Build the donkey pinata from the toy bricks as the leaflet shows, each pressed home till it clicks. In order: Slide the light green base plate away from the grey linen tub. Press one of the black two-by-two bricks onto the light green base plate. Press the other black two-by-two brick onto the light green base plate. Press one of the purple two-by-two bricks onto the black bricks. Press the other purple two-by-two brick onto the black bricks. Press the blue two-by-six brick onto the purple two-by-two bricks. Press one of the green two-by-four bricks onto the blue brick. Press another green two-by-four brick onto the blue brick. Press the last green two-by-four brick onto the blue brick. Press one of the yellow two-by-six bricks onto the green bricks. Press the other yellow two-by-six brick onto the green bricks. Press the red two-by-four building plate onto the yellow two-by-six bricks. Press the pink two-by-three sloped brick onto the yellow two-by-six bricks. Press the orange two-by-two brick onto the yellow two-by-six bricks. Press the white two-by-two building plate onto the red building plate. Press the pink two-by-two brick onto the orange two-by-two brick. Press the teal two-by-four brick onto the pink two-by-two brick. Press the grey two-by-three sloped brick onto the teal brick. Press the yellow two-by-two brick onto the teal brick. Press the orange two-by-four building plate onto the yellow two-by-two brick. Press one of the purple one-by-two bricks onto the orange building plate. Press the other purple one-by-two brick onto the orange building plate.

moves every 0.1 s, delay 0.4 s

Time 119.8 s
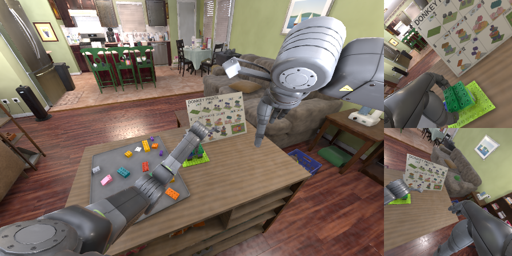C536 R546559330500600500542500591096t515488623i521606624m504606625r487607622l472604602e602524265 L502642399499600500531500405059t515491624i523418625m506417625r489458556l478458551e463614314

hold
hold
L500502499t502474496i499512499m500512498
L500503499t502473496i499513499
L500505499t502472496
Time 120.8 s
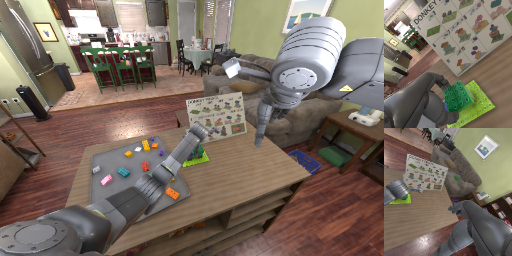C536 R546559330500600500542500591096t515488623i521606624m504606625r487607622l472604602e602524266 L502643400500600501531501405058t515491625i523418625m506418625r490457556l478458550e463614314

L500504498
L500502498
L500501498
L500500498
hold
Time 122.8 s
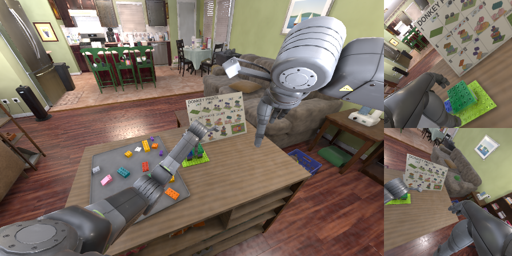C536 R546559330500600500542500591096t515488623i521606624m504606625r487607622l472604602e602524265 L500640397500600500531500405083t515502625i524405626m506405625r490458560l478460554e460615313

L453509465499490500500r500500502l500500502
L452509465500490500500
L452510465500490501500r500501501
L453511466500489501500r500501501
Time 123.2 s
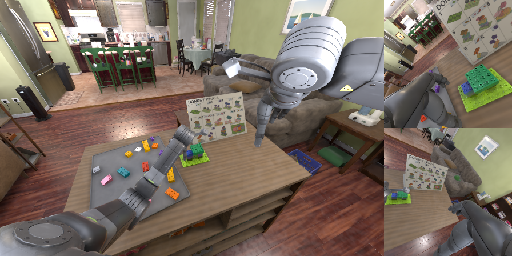C536 R546559330500600500542500591096t515488623i521606624m504606625r487607622l472604602e602524265 L483639385500600501540500409085t515504625i524404626m506403625r490459563l479461558e448623305

L457513469499490501500
L463516473499492500500
L476518481
L487517489
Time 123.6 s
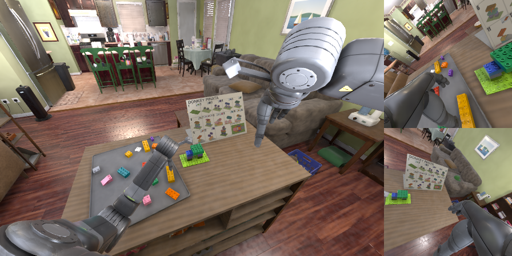C536 R546559330500600500542500591096t515488623i521606624m504606625r487607622l472604602e602524266 L465643372501600501552500415085t515504625i524404626m506403625r490459565l479461560e435628293

L496511495
hold
hold
hold
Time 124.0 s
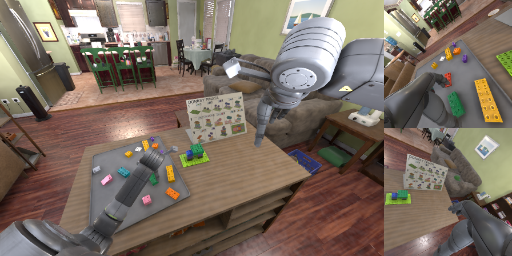C536 R546559330500600500542500591096t515488623i521606624m504606625r487607622l472604602e603524266 L450650362501600500561500421085t515504625i524404626m506403625r490460566l479461560e426631280

hold
hold
hold
L502499500
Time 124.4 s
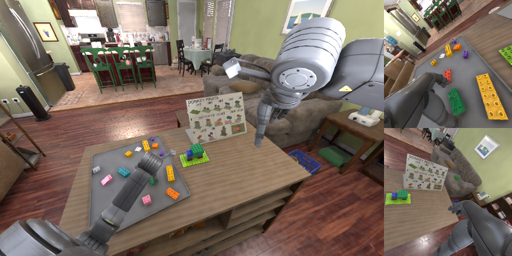C536 R546559330500600500543500591096t515488623i521606624m504606625r487607622l472604602e603524266 L449653361500600500561500421085t515504625i524404626m506403625r490460566l479461560e425631278

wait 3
L500505499501500501500t500498500i500502500m500503500
L500510499t500496500i500504500m500505500e496501496
L500514498t500496500i500504500
L500511499t500496500i500504500m500505500
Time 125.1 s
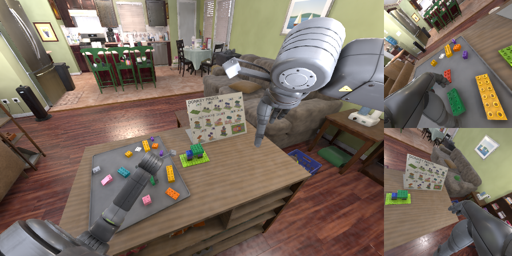C536 R546559330500600500542500591096t515488623i521606624m504606625r487607622l472604602e603524266 L449653361500600500561500421085t515504625i524404626m506403625r490460566l479461560e425631278

Lt500496500i500504500m500505500
L501501499t500496500i500504500m500505500
Lt500496500i500504500m500505500
Lt500496500i500504500m500505500
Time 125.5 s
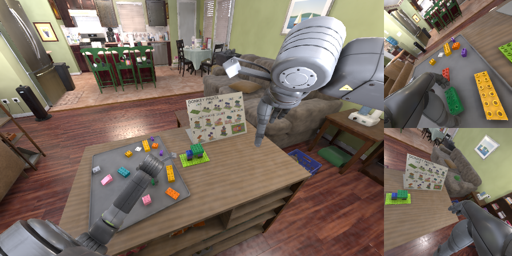C536 R546559330500600500543500591096t515488623i521606624m504606625r487607622l472604602e603524266 L449657361499600500561501421077t515500625i524407626m506408625r490460566l479461560e424631277

Lt500496500i500504500m500505500
L500497500t500496500i500504500m500505500
L501491500t500496500i500504500m500505500
L503484502t500501500i500505500m500500499
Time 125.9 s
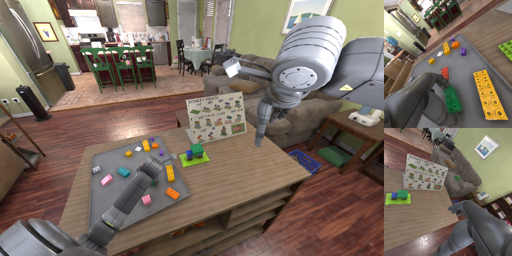C536 R546558330500600500543500591096t515488623i521606624m504606625r487607622l472604602e602524266 L449658361499600500561501421067t515495625i524412626m506414625r490460566l479461560e425631276

L511476507500501500500i500505500m500499500
L521471514500503500500t500496500i500501500m500502500
L531471522500506500500t500487500i500502500m500506500r500500498l500499498
L537474527500509500500t501480498i499505499m500509498r500500497l501500497
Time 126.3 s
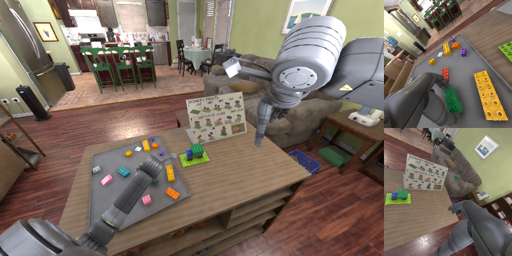C536 R546558330500600500542500591096t515488623i521606624m504606625r487607622l472604602e603524266 L449656361499600500561501421061t516493625i524417626m506418626r490460566l479461560e425631277

L541477530500510500500i499507499m500509498
L542479530500510500500t501482498i499509499m500511498r500500497l501499497
L542481530500510500500r500500497l501499497e526485534
L542481530500511499500
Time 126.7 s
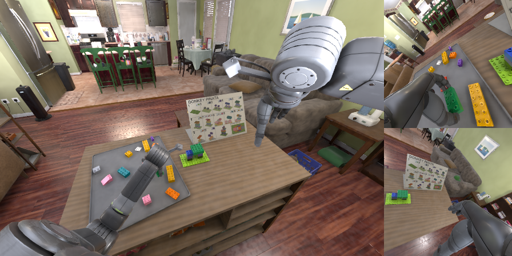C536 R546558330500600500543500591096t515488623i521606624m504606625r487607622l472604602e603524266 L458646368499600500557501418060t515493625i524418626m506418626r490460565l478461559e430630286

L542481531500511499500r500500497l500500498
L542482530500511499500
L540487528501509500500r500499497l500500498
L535493525501507500500
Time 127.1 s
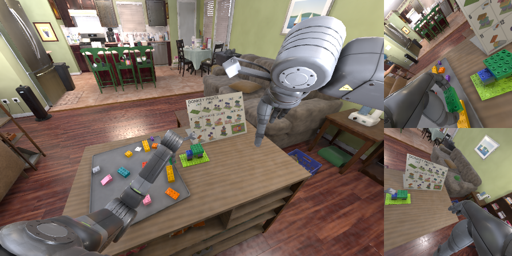C536 R546559330500600500543500591096t515488623i521606624m504606625r487607622l472604602e602524266 L474639380499600500545500411059t516492624i523418625m506418625r490460561l479460555e440625300

L525502517501504500500
L513508509r500499498l500499499
L505508502
hold
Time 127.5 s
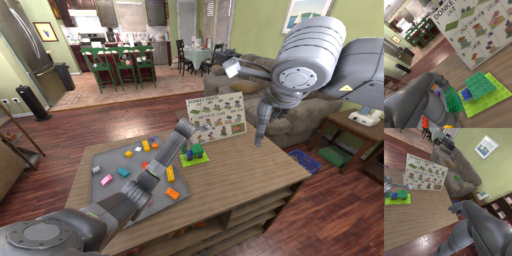C536 R546559330500600500543500591096t515488623i521606624m504606625r487607622l472604602e602524265 L489633392500600499533500405059t516492624i523418625m506418625r490459558l479460553e451618311

Lt500482499r499499499l500499499
hold
L500499499
L499500500500501500500
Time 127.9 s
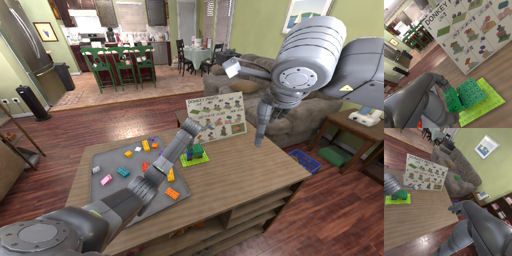C536 R546559330500600500542500591096t515488623i521606624m504606625r487607622l472604602e602524265 L495636396500600500530500405059t516492624i523418625m506418625r490458557l478459552e457615313

L498502501501502500500
L497505501501502501500
L498508500
L500510499
L501510499
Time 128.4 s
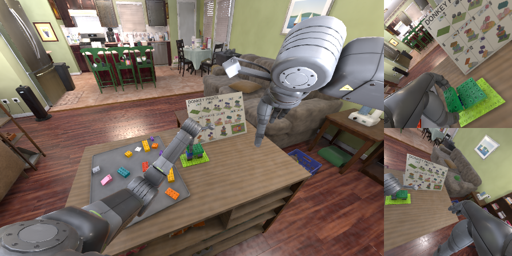C536 R546559330500600500542500591096t515488623i521606624m504606625r487607622l472604602e602524265 L494636396500600500530500405059t515492624i523418625m506419625r490458556l478458551e456615313

L502508499
L502504499
L502502499
L501501499
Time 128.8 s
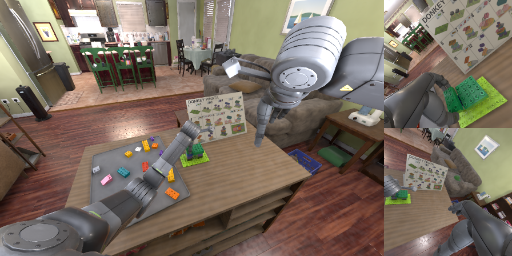C536 R546559330500600500543500591096t515488623i521606624m504606625r487607622l472604602e602524265 L494640397499600501528501404059t515492624i523418625m506419625r490458556l478458551e456616313

L500501499
L500501499
L500501499
hold
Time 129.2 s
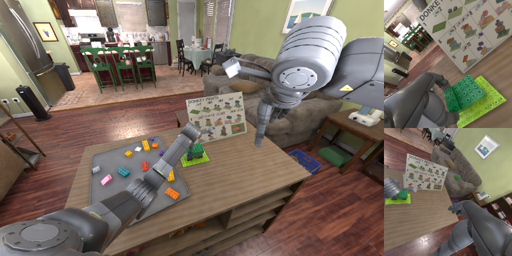C536 R546559330500600500543500591096t515488623i521606624m504606625r487607622l472604602e602524265 L494642397499600501528501404059t515492624i523418625m506419625r490458556l478458551e456617312

hold
L500502499t501474497i500511499m499513497r500499500
L500504499t501473496i500512499m499514497
L500506498t501472496
L500507498t502472496i499512499
L500508498
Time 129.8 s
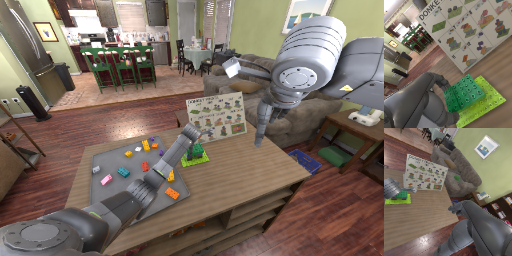C536 R546559330500600500542500591096t515488623i521606624m504606625r487607622l472604602e602524266 L494643397499600501528501404059t515492624i523418625m506419625r490458556l478458551e456617312

hold
L500506498
hold
L500505498
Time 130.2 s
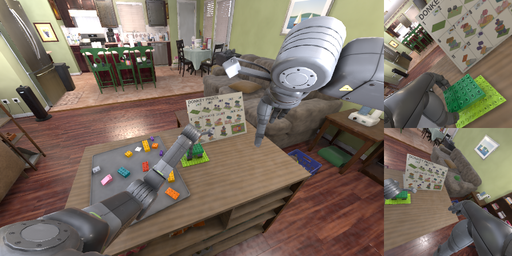C536 R546559330500600500542500591096t515488623i521606624m504606625r487607622l472604602e602524266 L494644397499600501528502404058t515492624i524419625m506419625r490457556l478458551e456617312

L500503498
L500502498
L500501498
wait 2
L500500498t501486500i500506500m500507499
Lt500501500i500501500m500501500
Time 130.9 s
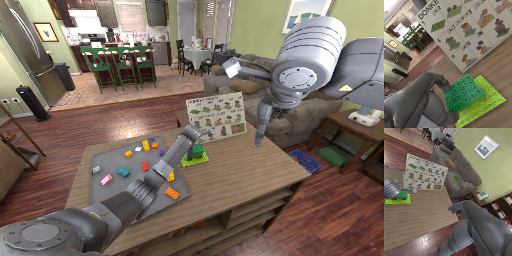C536 R546559330500600500542500591096t515488623i521606624m504606625r487607622l472604602e602524266 L495644397499600501528501404058t515492624i524418625m506419625r490457556l478458551e456617312

L500499499i500499500m500499500
Lt500501500i500498500m500498500
L500497499t500501500i500497500m500498500
L500495498t500502500i500497500m500497500
L500489498t500506500i500492500m500491500r500502503l500501503
L500484499t500504500m500492500r500503504
L500481499r500502506l501502506
L500483499l501501503
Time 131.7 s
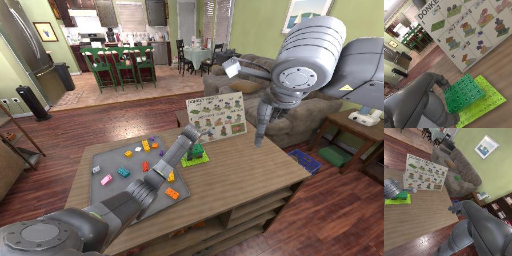C536 R546559330500600500542500591096t515488623i521606624m504606625r487607622l472604602e602524265 L494644397499600501528501404063t515495624i524416625m506417625r490457556l478458551e456617312

L500488499l500500503
Lr500500502l500500502
Lt500499500r500500502
Lr500500502
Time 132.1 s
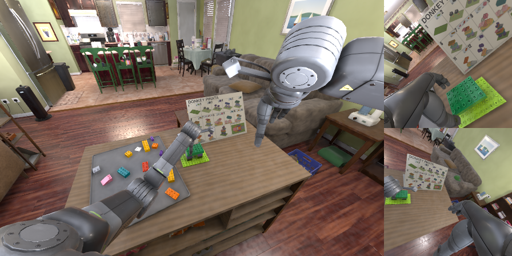C536 R546559330500600500542500591096t515488623i521606624m504606625r487607622l472604602e602524265 L494639397499600501528501404075t515499624i524409625m506409625r490460560l478460554e456616313

Lr500500502l501500501
L500496498500502500500t500495500i500505500m500506500r500500502l501501502
L499491497500504500500t500489500i500511500m500511500e493497503
L497488495500508500500t500493500i500503500m500503500l500501500
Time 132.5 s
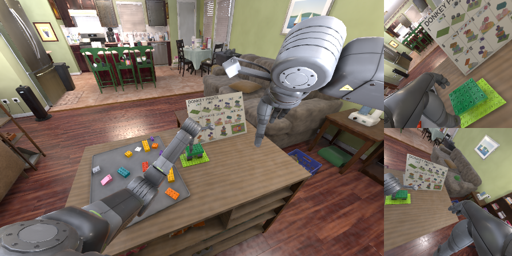C536 R546559330500600500542500591096t515488623i521606624m504606625r487607622l472604602e602524265 L494636397499600501528501404075t515498624i524408625m506408625r490460564l478460558e457615313

L494489492500513500500t500499500i500501500m500501500l501500500
L491494488500517500500t500497500i500503500m500503500l500499500
L488498486500520500500t500493500r500500499
L488501485500521499500t501482498i499509499m500510498r500500497l500500498
L489503485500521499500t500499500i500502500m500502500r501500500l500501500
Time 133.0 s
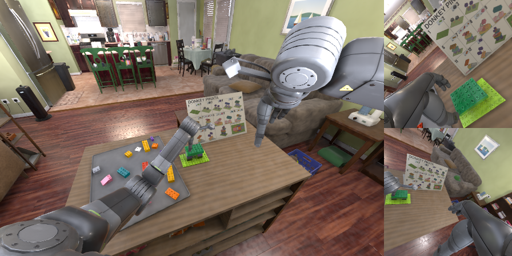C536 R546559330500600500542500591096t515488623i521606624m504606625r487607622l472604602e602524265 L494634396499600501523501403059t515490624i524416625m506416625r490460566l479461560e454615314

L489504486500521500500r500500501
L489506486499521500500l500500501
L489506486499521500500i500499500
L489506486500521500500
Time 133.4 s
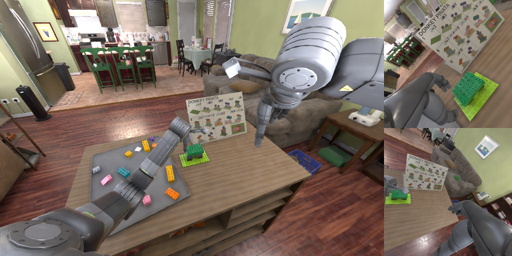C536 R546559330500600500542500591096t515488623i521606624m504606625r487607622l472604602e602524265 L490633392499600501498501400049t516484624i524420625m506420625r490460565l479460559e444617311

L489506486500521500500
L490506486500521500500
L490507486500521500500
L490507486500521500500
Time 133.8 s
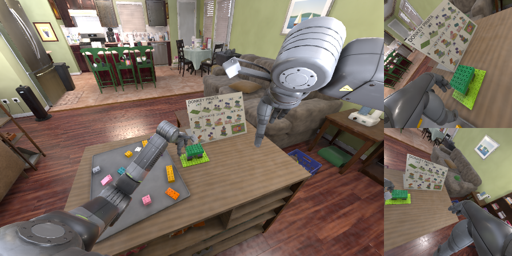C536 R546559330500600500542500591096t515488623i521606624m504606625r487607622l472604602e602524265 L486635387500600500470500405052t515487624i524420625m506420625r490460566l478461560e434619307

L489507486499521500500
L489507486499521500500
L490508487500521499500
L490508487500521500500
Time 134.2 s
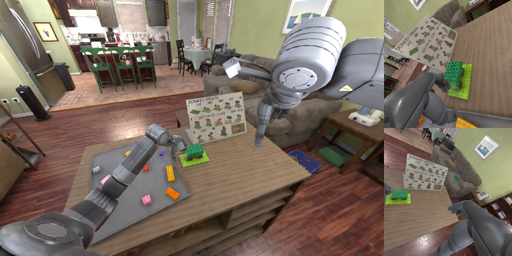C536 R546559330500600500542500591096t515488623i521606624m504606625r487607622l472604602e603524265 L482638381499600501444501417053t515487624i524419625m506420625r490460566l478461560e424618303

L490508487500521500500
L491509487499521500500
L491510487500520500500
L491511488500519500500
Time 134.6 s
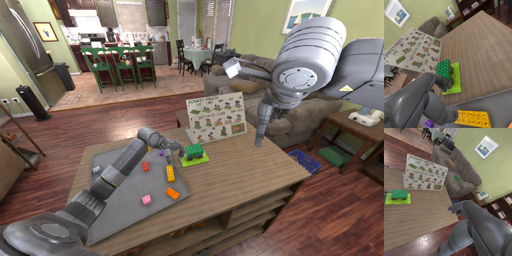C536 R547559330500600500542500591096t515488623i521606624m504606625r487607622l472604602e603524265 L478642376500600500423500436053t515487624i524419625m506420625r490460566l478461560e416615301

L492513489500515500500
L494517491499509500500
L497515494
L499508496
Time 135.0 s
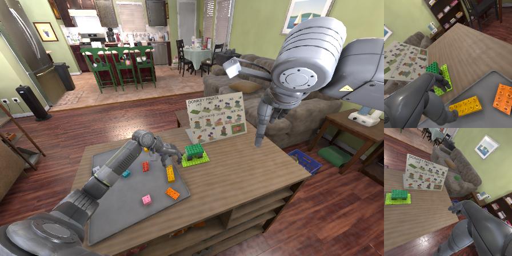C536 R547559330500600500542500591096t515488623i521606624m504606625r487607622l472604602e603524265 L474646372500600500408500460053t515487624i524419625m506420625r490460566l478461560e412613300

hold
hold
hold
L500505500501500500500t500494500i500505500m500505500
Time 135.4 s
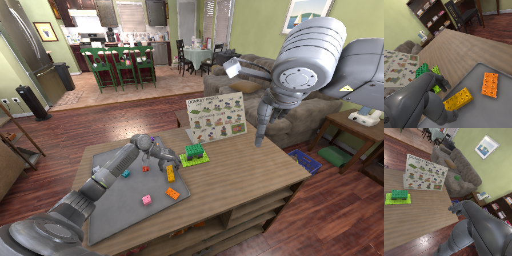C536 R547559330500600500542500591096t515488623i521606624m504606625r487607622l472604602e603524265 L471652369500600500404500474053t515487624i524419625m506420625r490460566l478461560e411613299

L500511500
L501514499i500505500m500505500
L501511499t500496500i500505500m500505500
L501506499t500496500i500505500m500505500
L500502499t500496500i500505500m500505500
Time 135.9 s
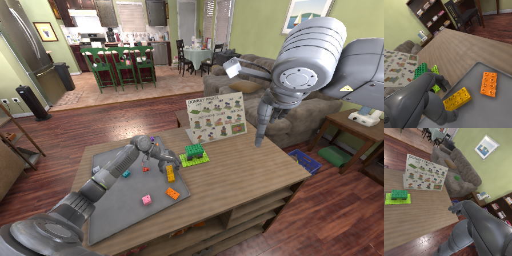C536 R547559330500600500543500591096t515488623i521606624m504606625r487607622l472604602e603524265 L471653369500600500404500473051t515486624i524420625m506421625r490460566l478461560e411614298

Lt500496500i500505500m500505500
Lt500496500i500505500m500505500
Lt500495500i500505500m500505500
L501497499t499500500i500505500m500506500
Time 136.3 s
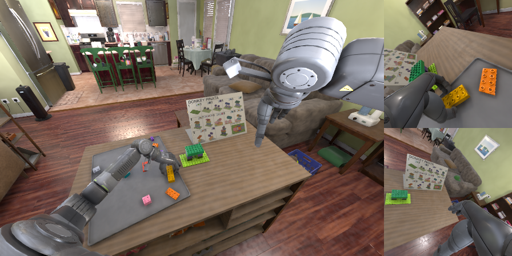C536 R547559330500600500543500591096t515488623i521606624m504606625r487607622l472604602e603524265 L471658369500600500404500473038t515480625i524427625m506428625r490460566l478461560e412615297

L501490499t500496499i500502499m500502499
L501481500500499500500t500488497i499504499m500504498r500500498l501500498
L503472503500495500500t502480495i499505498m500505497r500500497
L506468505500491500500i499507498m500507497l501500497
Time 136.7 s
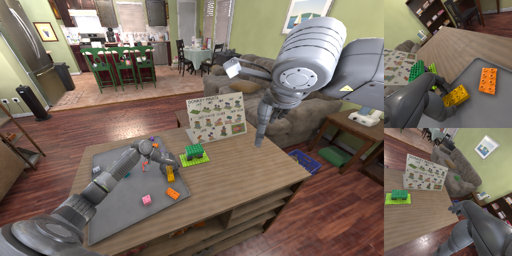C536 R547559330500600500542500591096t515488623i521606624m504606625r487607622l472604602e603524265 L471658369500600500404500473029t516477625i524432626m506433626r490460566l478461560e412615297

L508471507500485500500t501482496i499509498m500509497r500500497
L509477508500482500500r500500497l501500497
L511482510500480500500
L512483511500479500500r500500497l500500498e512506504
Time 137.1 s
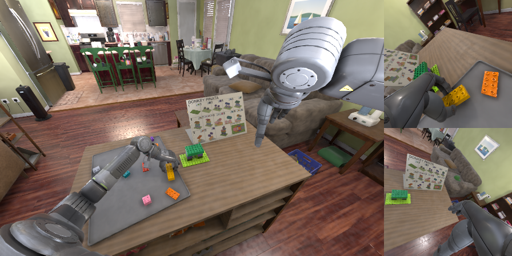C536 R547559330500600500542500591096t515488623i521606624m504606625r487607622l472604602e603524265 L472652369500600500404500471027t515476624i523433625m506433625r490460564l479461558e411614298

L513484512501479500500l500500498
L512486512501479500500
L513488512500480500500t502482495r500499497l500499498
L514489513500480500500
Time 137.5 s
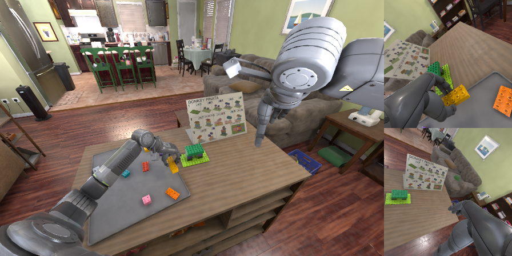C536 R547559330500600500542500591096t515488623i521606624m504606625r487607622l472604602e603524265 L475643373500600500413500451027t515475624i523433626m506433625r490460561l479461555e412613300

L515489513500479500500
L514490513500479500500
L514490514500479500500r500499499l500499499
L514491514500479501500
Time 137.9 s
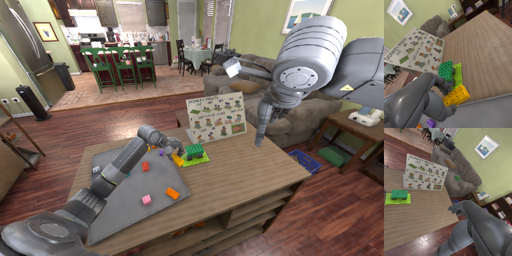C536 R547559330500600500543500591096t515488623i521606624m504606625r487607622l472604602e603524265 L479638378500600500430500428027t515475624i523433626m506433625r490460559l479461553e418615303

L515491514501480501500
L515492514501480500500r499498499l500499500
L515492514500480500500
L514493514500479500500
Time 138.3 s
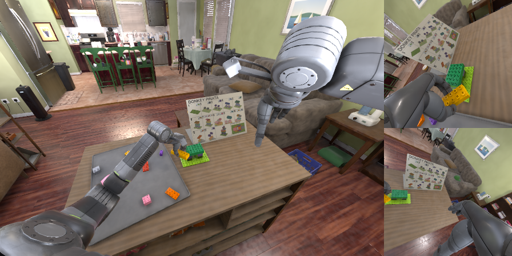C536 R547559330500600500543500591096t515488623i521606624m504606625r487607622l472604602e603524265 L485635384500600500453500412027t516475624i523433626m506433625r490459557l478460552e427616307

L515493514500479500500
L515494514501479500500
L515495515501480500500
L515497515500480501500
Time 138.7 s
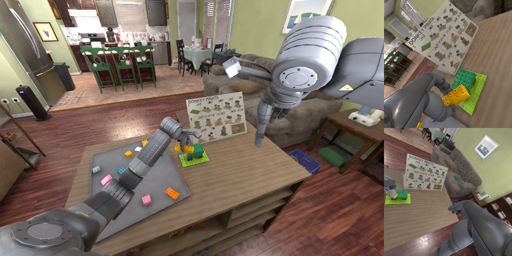C536 R546559330500600500543500591096t515488623i521606624m504606625r487607622l472604602e602524265 L490632390500600500479500402027t516475624i523433626m506433625r490457556l478458551e438616312

L516501515500481501500
L515506514500483500500
L511513510501489500500
L506516505501495500500
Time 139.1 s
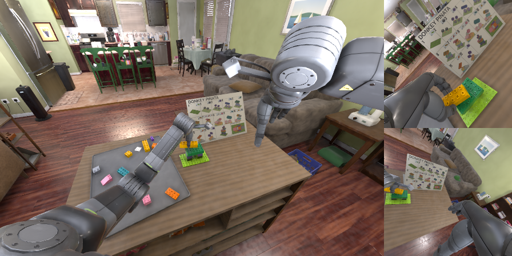C536 R546559330500600500543500591096t515488623i521606624m504606625r487607622l472604602e602524265 L495630396500600500507500400027t516475624i523433626m506433625r489457556l478458551e450613316

L502511501
hold
hold
L500499499
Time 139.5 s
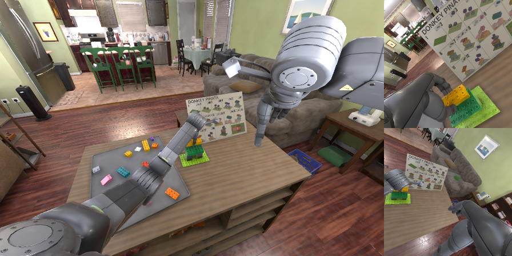C536 R546559330500600500543500591096t515488623i521606624m504606625r487607622l472604602e602523265 L501633402500600499529499404027t516475624i523433626m506433626r489457556l478458551e461609319

hold
L500500499
L499501500500501500500
L498503500
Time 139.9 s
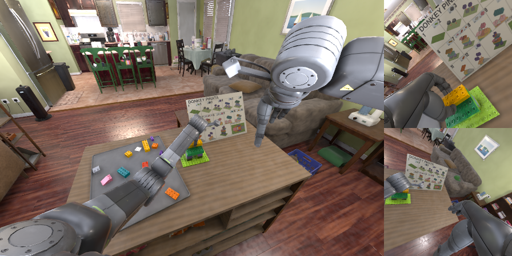C536 R546558330500600500542500591096t515488623i521606624m504606625r487607622l472604602e602523265 L501636403500600500530500405027t516475624i523433626m506433626r489457556l478458551e462609318

L498503500
L500503499
L500502499
L501501498
L500501498
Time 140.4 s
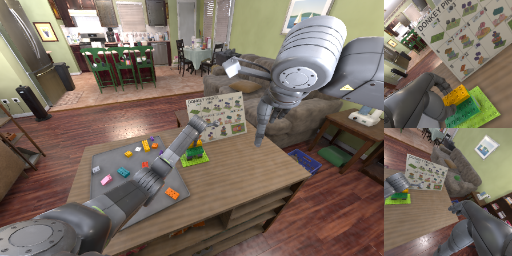C536 R546559330500600500543500591096t515488623i521606624m504606625r487607622l472604602e602524265 L501637403500600500529500404027t516475624i523433626m506433626r489457556l478458551e461610318

hold
hold
L500499499
L500497498
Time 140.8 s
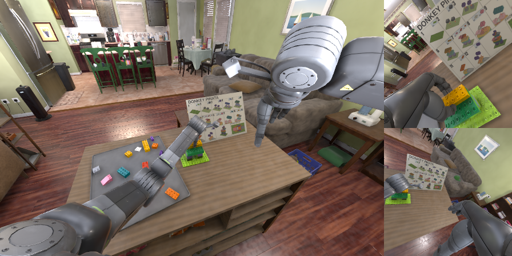C536 R546559330500600500542500591096t515488623i521606624m504606625r487607622l472604602e602524265 L501638403500600500529500404026t516475624i523433626m506433625r489457556l478458551e461610318

hold
L501498498
L500500498
L500502498
L500501499
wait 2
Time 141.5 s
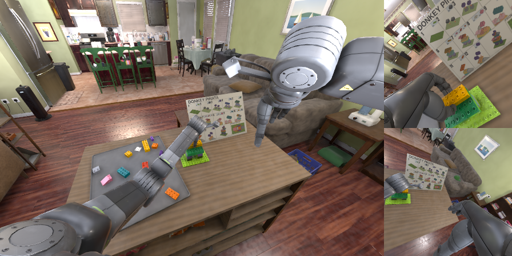C536 R546559330500600500543500591096t515488623i521606624m504606625r487607622l472604602e602524265 L501638403500600500529500404027t516475624i523433626m506433626r489457556l478458551e461610318

hold
L500504499t503472490i498515495m499514494r500500501
L500507499t505458481i497522492m499521490
L500510498t505457479i497523491m499522489
L500513498t506456479m499522490
L500515498i498523491r500500499
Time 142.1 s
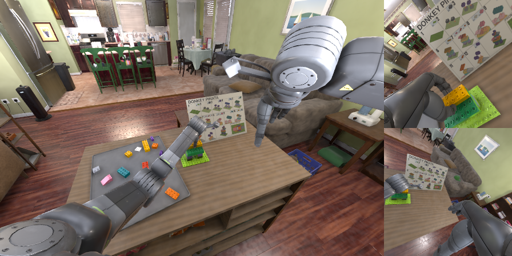C536 R546559330500600500542500591096t515488623i521606624m504606625r487607622l472604602e602524266 L501638403500600500529500404027t516475624i523433626m506433625r489457556l478458551e461610318

L499517498t505456479
L499519498
L499520498
hold
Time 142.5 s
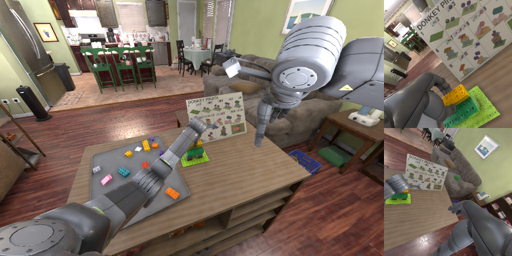C536 R546558330500600500542500591096t515488623i521606624m504606625r487607622l472604602e602524266 L501639404501600501529501404025t515474624i523434625m506434625r490457557l478458551e462610319

hold
L499514498
L499509498
L499505498
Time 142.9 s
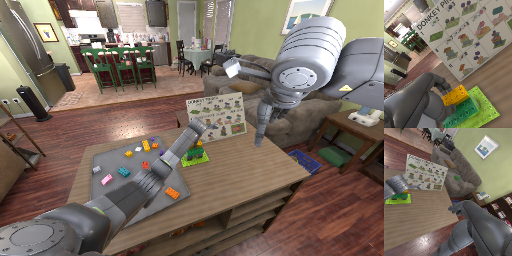C536 R546558330500600500543500591096t515488623i521606624m504606625r487607622l472604602e602524267 L502639404501600502529502404025t515474624i524434625m504434624r490457556l478458551e462611319

L499501498
hold
L499501498
hold
